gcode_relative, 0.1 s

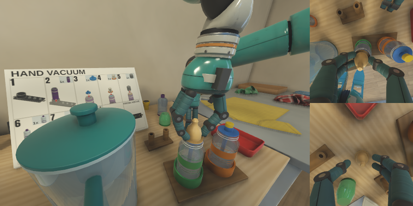R 568 -189 820, -4 1 -100, -96 28 4, 50, tips 0 -34 145, 12 33 146, -12 33 147. L 383 -112 926, 2 7 -100, 1 -100 -7, 27, tips 0 24 145, 12 -20 147, -12 -21 147. Base. Head -5 21. Camera 200 -9 1062, 93 -9 -35, -10 -100 0

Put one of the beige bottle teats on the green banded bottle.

T1 G91 G1 X0.1 Y0.0 Z-6.1
T2 G91 G1 X0.0 Y0.1 Z11.8 A0.0 B0.0 C0.0 S35.7
T2 M100 (thumb) 0.0 3.3 0.0
T2 M100 (index) 0.0 -4.2 0.1
T2 M100 (middle) 0.0 -3.8 0.1
